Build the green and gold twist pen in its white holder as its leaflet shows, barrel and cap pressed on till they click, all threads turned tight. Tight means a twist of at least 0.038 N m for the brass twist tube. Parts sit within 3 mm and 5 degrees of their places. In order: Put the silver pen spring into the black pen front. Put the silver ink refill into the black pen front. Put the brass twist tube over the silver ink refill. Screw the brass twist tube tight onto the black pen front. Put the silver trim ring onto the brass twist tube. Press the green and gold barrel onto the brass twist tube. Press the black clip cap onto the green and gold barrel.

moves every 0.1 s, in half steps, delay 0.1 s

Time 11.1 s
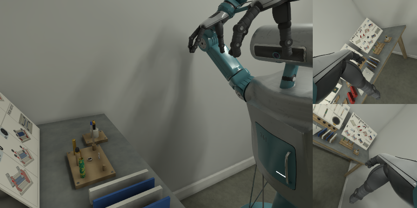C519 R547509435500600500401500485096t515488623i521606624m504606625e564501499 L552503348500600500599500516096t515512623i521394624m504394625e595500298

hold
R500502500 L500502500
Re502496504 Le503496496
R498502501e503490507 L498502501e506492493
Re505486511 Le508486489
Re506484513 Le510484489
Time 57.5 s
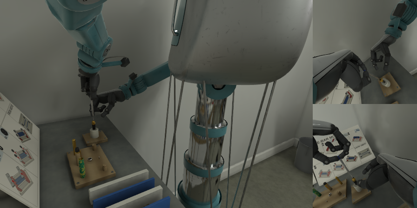C519 R447567411487545412401500514012t515527624i515566625m506544574e537514472 L445551399493600506558509419000t518464606i519447608m507456565e476478311

L500530500e508516507
L502530499e506516508
L500530500e506516508
L500530500e509516509
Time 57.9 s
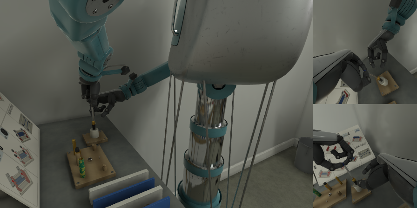C519 R447567411487545412401500514012t515527624i515566625m506544574e537514472 L445557399493600506558509419000t518464606i519447608m507456565e478481312

L500526500e508514507
L500520500e505510506
Le502506504
hold
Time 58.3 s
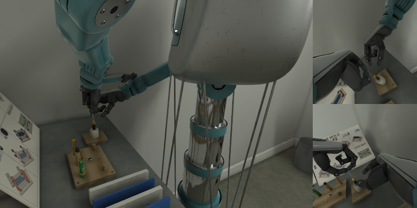C519 R447567411487545412401500514012t515527624i515566625m506544574e537514472 L445562399493600506558509419000t518464606i519447608m507456565e479484314

L500500500
hold
hold
Lt501498500i500501501m500499500
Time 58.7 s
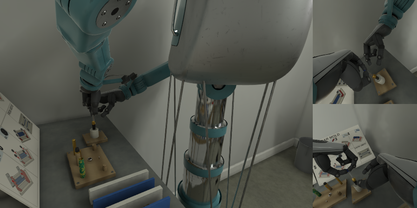C519 R447567411487545412401500514012t515527624i515566625m506544574e537514472 L445562399493600506558509419000t518464606i519447608m507456565e479484314

Lt502503506i498490511m499502511
Lt499522518i499471518m498496535
Lt498540517i503457514m498462556
Lt497538510i503463505m502444548
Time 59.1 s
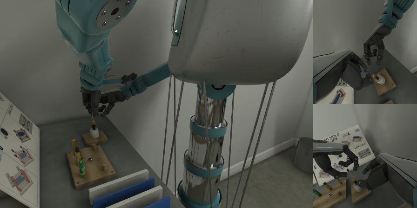C519 R447567411487545412401500514012t515527624i515566625m506544574e537514472 L445562399493600506558509419019t518476619i518425624m503459589e479484314

Lt499525501i503479498m504445524
Lt499512499i503491498m500474504
Lt499507498m500485499
hold
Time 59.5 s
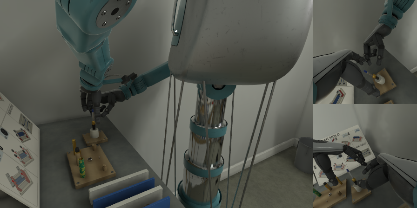C519 R447567411487545412401500514012t515527624i515566625m506544574e537514472 L445562399493600506558509419096t516511623i523395625m507399626e479484314

hold
L500490500t500492502i500506501m500507500
L500480500t500486502i500512501m500512500
L499464498t500485501i500512501m500511500
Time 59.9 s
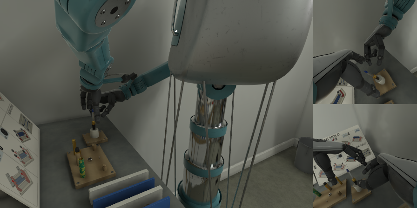C519 R447567411487545412401500514012t515527624i515566625m506544574e537514472 L445560399493600506558509419088t515505625i523402626m507401626e478483313

L499456494t500490500i500511500m500511500
L494462478499500498500t500491500i500511500m500512500
L493478461498500496500t500489500i500510500m500512500
L490492445497500495500t500489500i500510500m500512500
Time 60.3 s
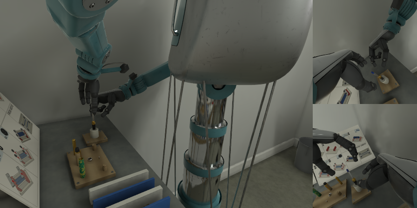C519 R447567411487545412401500514012t515527624i515566625m506544574e537514472 L444553395494600505558508419060t515491625i523416626m507416626e477477308

L490502436496500495500t500491500i500511500m500512500e501466464
L488506431496500495500t500491500i500512500m500513500
L488508431496500495500t500491500i500512500m500511500
L488510433496500495500t500490500i500507500m500506500
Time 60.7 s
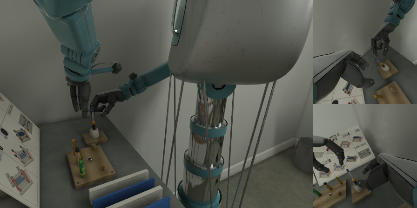C519 R447567411487545412401500514012t515527624i515566625m506544574e537513472 L442554381497600502558504419033t515479625i523430626m507431626e478471300

L489512439496500495500t500499499i500503499m500502499
L490524456t500494499i500505499m500504499
L496540473498500496500t500499500i500501500m500501500
L499552489t500495499i500502499m500502499
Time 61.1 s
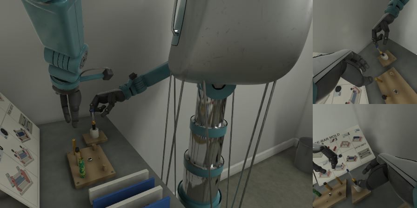C519 R447567411487545412401500514012t515527624i515566625m506544574e537513472 L441558372499600501559501419023t515474624i523435625m507435625e479468297

L501554497t500499500i500499500m500499500
L500550500
L500544500
L498530501
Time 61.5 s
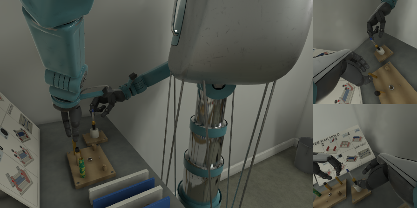C519 R447567411487545412401500514012t515527624i515566625m506544574e537514472 L441568371500600500558500419022t515472624i523435625m507435625e479473301

L500518500
L500508500
hold
hold
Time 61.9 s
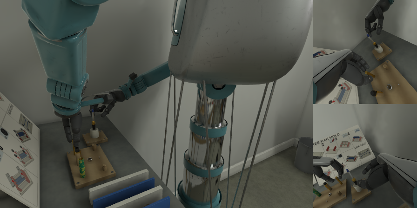C519 R447567411487545412401500514012t515527624i515566625m506544574e537513472 L441572371500600500558500419022t515472624i523435625m507435625e480476303

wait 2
L499502498t500495500i500504500m500504500
L499504498
Li500504500m500505500
Lt500496500i500504500m500505500
Lt500496500i500504500m500505500
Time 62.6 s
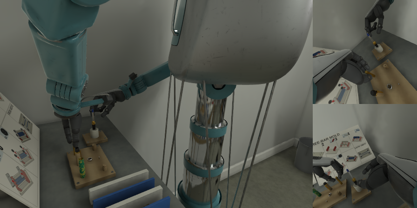C519 R447567411487545412401500514012t515527624i515566625m506544574e537514472 L440572371500600500558500419014t516468624i523439625m507439625e480476303

Lt500496500i500505500m500505500
Lt500496500i500505500m500505500
Lt499496500i500505500m500505500
Lt499500500i500505500m500501500
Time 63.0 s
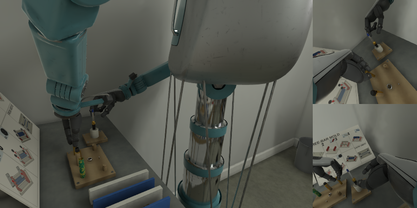C519 R447567411487545412401500514012t515527624i515566625m506544574e537513472 L440572371500600500558500419004t516463625i524445626m507445625e480476303

Lt500497499i500501499m499501499
Lt501493497i499502498m499503498
L500496500t501491497
L500486500t501495498
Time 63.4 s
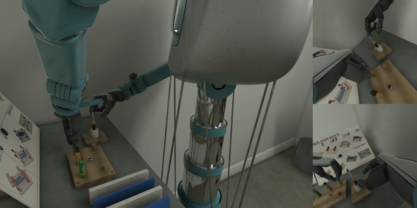C519 R447567411487545412401500514012t515527624i515566625m506544574e537514472 L440572371500600500558500419001t515462624i524446625m506446625e480476303

L500468500t500496499m500502499
L501450502
L503430505e491456476
L502410510e488444475
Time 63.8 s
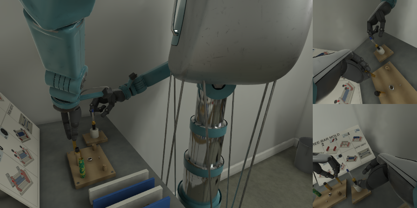C519 R447567411487545412401500514012t515527624i515566625m506544574e537514472 L441566371500600500559500419001t515462624i524446625m506446625e479473300

L504402518e488444479
L506406528t501495498
L510430550t501494498i499503499m500503499
L516460576i499504499
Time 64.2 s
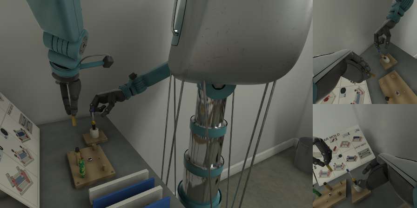C519 R447567411487545412401500514012t515527624i515566625m506544574e537514472 L442545375500600500559500419000t516461624i524446625m506446625e476462297

L520486595t500497499i500503499m500502499
L520500599e470532569
L516508581e478528561
L512512550t500496499e489522543
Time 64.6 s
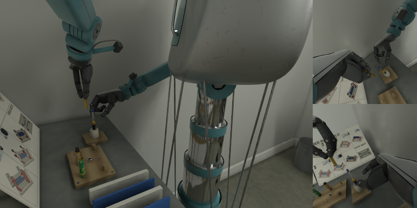C519 R447567411487545412401500514012t515527624i515566625m506544574e537514472 L445542394500600500559500419000t515462624i524446625m506447625e471467309

L506512522
hold
L501502502
hold
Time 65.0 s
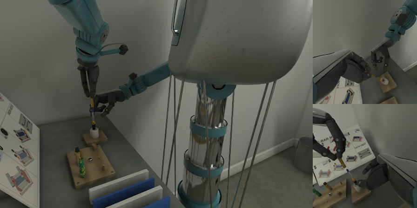C519 R447567411487545412401500514012t515527624i515566625m506544574e537513472 L446544399500600500559500419000t515462624i524446625m506447625e470469312

hold
hold
R500502496t500503500i500499500 L502506499503500505500
R498504492t500509498i501493498m500500498 L504510498503500512500
R497508484t500503500i500498500m500500499 L504512498
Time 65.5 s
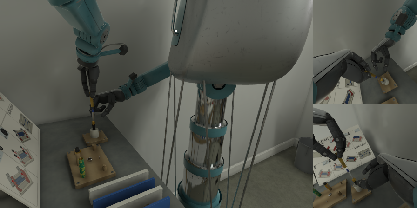C519 R447567410487545412401500514011t515529624i515565625m506544574e537514471 L446545399498600501558502419000t515462624i524446625m506447625e472471311

R497512479t501507498i501494498m500500498 L502512499502500504500
R495514476t500497501i500502501m500500501 L500518500
R495514476 L500522500
R497512475i499503501 L500530500
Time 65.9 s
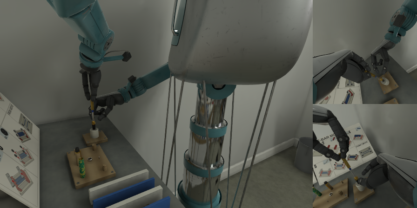C519 R447570406487545412401500514005t516533624i516562625m506543573e535514465 L447548399495600502558505419000t515462624i524446625m506447625e473474311

R498512477 L498536501499500498500
R498510481 L498536501
R498506486 L500530500
R499504494 L500522500
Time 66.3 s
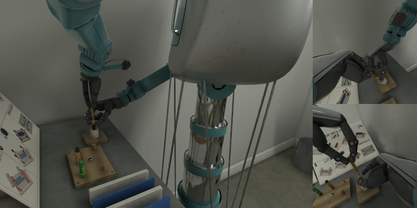C519 R446572402487545412401500514008t515530625i515564625m506543574e533514460 L446555399496600502558504419000t515462624i524446625m506447625e475478313

L500514500
hold
R500500500
hold
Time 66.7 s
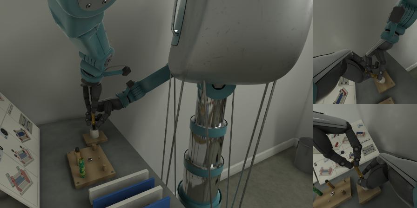C519 R446572401487545412401500514008t515530625i515564625m506543574e533514460 L447558399496600502558504419000t515462624i524446625m506447625e475479314

hold
hold
Rt500506500i500496500 L498500501497496495500t501498500i499501500m500501500
L496500502498490490500t500499500i500501500m500501500
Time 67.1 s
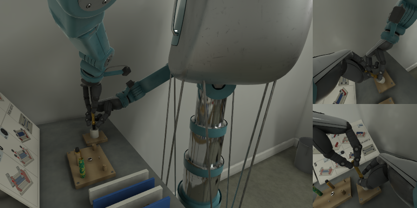C519 R446572401487545412401500514008t515530625i515564625m506543574e533514460 L447558399496600502559504419000t515462624i524446625m506447625e475478314

Rt500506500i501496500 L496500502498482492500t500501500i500499500m500499500e496502511
Rt500500499i501496500 L498500501499472498500t500502500i500498500m500498500
Rt500500499i501496500 L501500502498456501500t500502500i500497500m500497500
Ri500496500 L501500502497440499500t500503500i500497500m500497500
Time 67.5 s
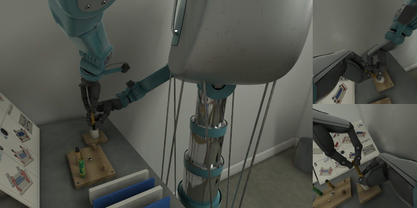C519 R446572401487545412401500514002t515534625i516559625m506543574e533514460 L446558399500600500571500430004t515464624i524444625m506445625e476482316

Rt500502500i500499500 L499500503492422497500t500504500i500494500m500493500e519546546
Rt500507498i500496498m500500499 L497500504484410494500t500504500
Rt501511497i501493497m500500497 L497500504483404492500
Ri501492497 L496502502483402488500i500498500e512532596
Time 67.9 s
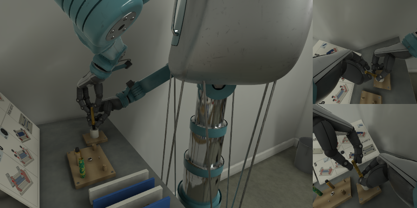C519 R446572401487545412401500514001t515534624i516557625m506544574e533514460 L446558399505600494598494479014t515468624i524439625m506438625e480491328

Rm500500497 L497502499487402486500
Rm500500497 L496500500488402484500
Rm500500497 L496500497492402482500e509502591
Rm500500497 L498500496495402480500
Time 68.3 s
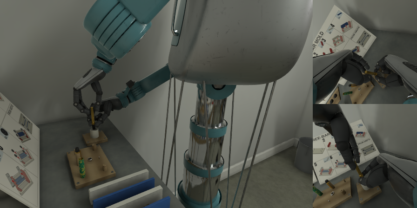C519 R446572401487545412401500514000t515535624i516557625m506544570e533514460 L446558399520598495586485548016t515469624i524437625m506438625e482494347

L498502496498402481500e486472564
Rm500500497 L500504496501404482500e469458543
L497498495503404488500e464456523
Rm500500497 L499498494504404494500e470462507
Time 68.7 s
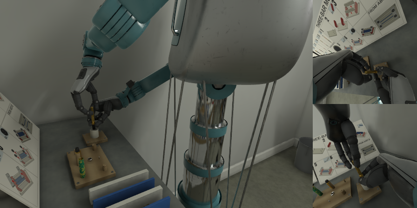C519 R446572401487545412401500514000t515535624i516557625m507544566e533514460 L446558399530594514532477592016t515469624i524437625m506438625e478488357

L502498495503404496500e471466496
L505498496501408497500e475472485
Rm500501498 L504500498499440498500
L501500497
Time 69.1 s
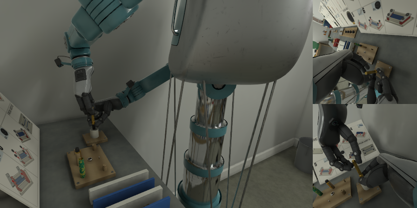C519 R446572401487545412401500514000t515535624i516557625m507544564e533514460 L446558399517593531469475592016t515469624i524437625m506438625e473482355

hold
hold
hold
L498500501500502500500t500495500i500504500m500505500
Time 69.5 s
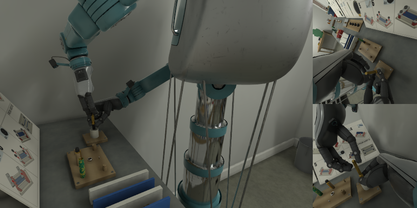C519 R446572401487545412401500514001t515535624i516557625m507545563e533514460 L446558398516594532465475590016t515469624i524437625m506438625e473482355

L498500501500504500500
L500500500501504502500t500495500i500504500m500505500
L500500500501504502500t500495500i500504500m500505500
L500500500500506500500t500501500i500504500m500505500e496494500
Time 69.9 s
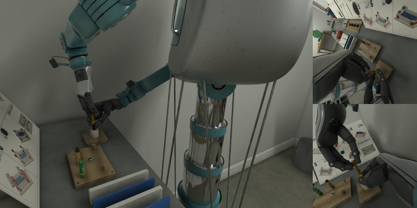C519 R446572401487545412401500514001t515535624i516557625m507545563e533514460 L446558399516594532467475591007t515464625i524442625m506443625e473482355

L500500500500506500500t500501500i500504500m500505500e490490502
L500500500500506500500t500497499i499500500m500500499e494492501
L500502500500512500500t501491498i499500500m500501499e495492504
L498502501500536500500t500492498m500500499
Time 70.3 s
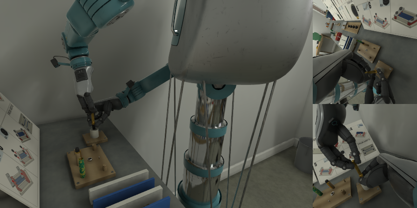C519 R446572401487545412401500514001t515535624i516557625m507545563e533514460 L446558399517594531471475592004t515465625i524444625m506447625e472481355

L497502504500562500500i500502499
L496502506500586500500i499503498m500501499
L496502506500602500500t500494498i499504498m500502499
L496502506500612500500t500493498
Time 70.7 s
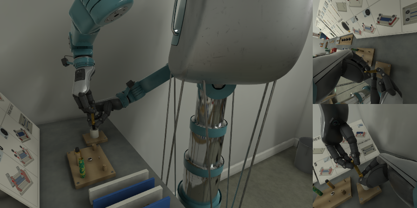C519 R446572401487545412401500514001t515535624i516557625m507545563e533514460 L446558399528594522509475596002t515462624i524443625m506447624e472479357

L498502505500614500500t500492497i499504499m500502499
L501500506500612500500t500491497i499505499m500502499
L502500508501612502500
L503502507502612499500
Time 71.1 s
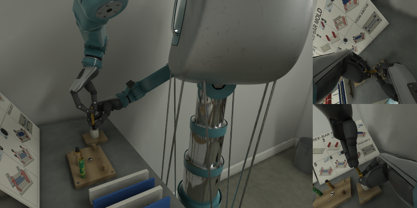C519 R446572401487545412401500514001t515535624i516557625m507545563e533514460 L446558399535594494576475560001t515461624i523443625m506448624e470477353

L504500505502614499500m500503499e480474456
L504500505502614499500
L506502504500612500500e481466458
L508502503500612500500e487474453
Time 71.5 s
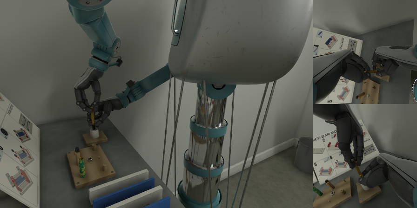C519 R446572401487545412401500514001t515535624i516557625m507545563e533514460 L446558399516594469594475475000t515461624i523444625m506448624e465471343

L508500503502612499500
L507500501502612499500
L508500498500614500500
L508502498499614498500
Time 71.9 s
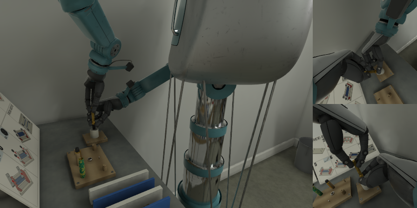C519 R446572401487545412401500514001t515535624i516557625m507545563e533514460 L446558399492594466555475420000t515461624i523444625m506448624e463466336

L508502498501608497500e478426524
L504500498502578499500e482436537
L502500499502546499500
L503500501500530500500t500492498m500501500
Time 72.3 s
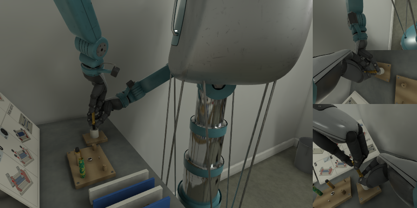C519 R446572401487545412401500514001t515535624i516556625m507545563e533514460 L446558399470593481484475404000t515462624i523444625m506448624e459452340

L503500501500526500500t500491497m500501499
L504502498499526498500e498480529
L502500499499526498500e500492515
L500500500500526500500
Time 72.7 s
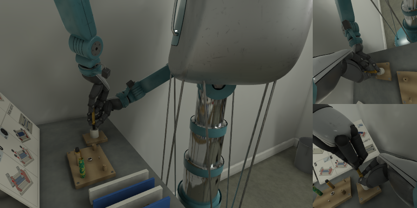C519 R446572401487545412401500514001t515535624i516556625m507545563e533514460 L447558399467594487466475409001t515462624i523444625m506448624e459448345

L502500499500526500500
L502502499500532500500
L501500497500548500500t501492497e516566440
L501500497500562500500t501490497e523574445
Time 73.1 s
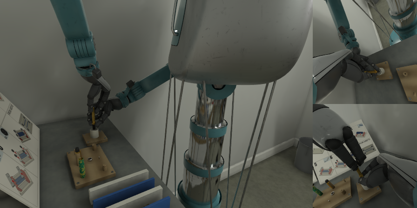C519 R446572401487545412401500514001t515535624i516556625m507545563e533514460 L447558399465594494447475419001t515462624i523444625m506448624e460456335

L500500496500570500500e525572464
L499502494501588502500
L498502492501604502500
L497502493498612501500
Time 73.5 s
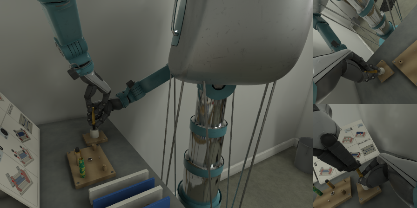C519 R446572401487545412401500514001t515534624i516556625m507545563e533514460 L447558399467593514412475460001t515461624i523444625m506448624e464468333

L495502494498614501500
L494502496498616501500e502502576
L494500496498608501500
L496500497498570501500
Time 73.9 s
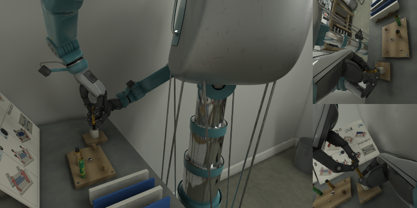C519 R446572401487545412401500514001t515534624i516556625m507545563e533514460 L446558399484593532407475527001t515461624i523444625m506448624e464470344

L498502496498528501500
hold
hold
L500500500
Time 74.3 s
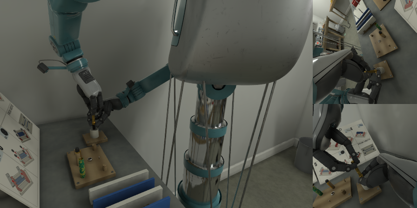C519 R446572401487545412401500514001t515534624i516556625m507545563e533514460 L446558399495593535420475554001t515461624i524444625m506448624e465469349

Rt501515495i502489496m500500501 L500500500500496500500t500496499i500502499m500501500
Rt502520493i503485494 L500498500500488500500t500501500i500501500m500501500
Ri503484494 L502498499500470500500i500499500m500499500
Rt502520493 L503498501500446500500t500501500i500498500m500498500e495494465
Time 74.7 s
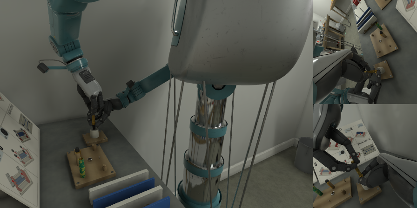C519 R446572401487545412401500514000t515535624i517556625m507545563e533514460 L446558399493594535416475549003t515463625i524443625m507448624e465469347

Ri502484493m500500499 L504498500500422500500t500501500i500497500m500497500
L504498503500402500500t500502500i500497500m500496500
L504500505500390500500t500505499i500496500m500493500e500494434
L504500505500386500500t500505499m500493501
